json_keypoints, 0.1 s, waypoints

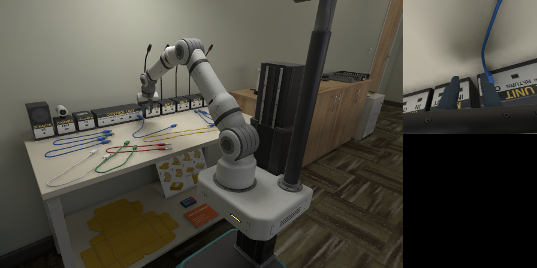R 46 -719 878, -12 -42 -90, 96 -29 0, 32. Base. Camera 662 507 1301, -60 -70 -38, -77 63 3
{"arm": {"points": [60.4, -668.8, 986.4, 21.0, -711.4, 878.2, 70.6, -726.4, 878.5]}, "base": [0.0, 0.0, 0.000]}

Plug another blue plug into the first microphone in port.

{"arm": {"points": [43.3, -623.9, 987.2, -10.2, -643.6, 878.5, 27.4, -679.1, 878.8]}, "base": [-0.6, 0.0, 0.000]}
